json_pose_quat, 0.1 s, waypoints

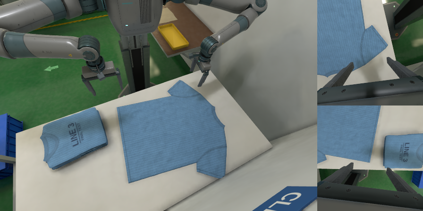R 420 -246 299, 0 0 -100, 0 -100 0, 128. L 374 320 168, 0 0 -100, -100 4 0, 128. Base. Camera 904 -156 921, -45 19 -87, 31 95 5
{"right": {"position": [0.420, -0.246, 0.299], "rotation": [0.000, 1.000, 0.000, -0.001], "gripper": 0.128}, "left": {"position": [0.374, 0.320, 0.168], "rotation": [0.002, 0.694, -0.720, 0.001], "gripper": 0.128}, "base": [0.000, 0.000, 0.000]}

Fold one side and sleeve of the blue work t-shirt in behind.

{"right": {"position": [0.421, -0.245, 0.299]}, "left": {"rotation": [0.003, 0.700, -0.715, 0.001]}, "base": [-0.001, 0.000, 0.000]}
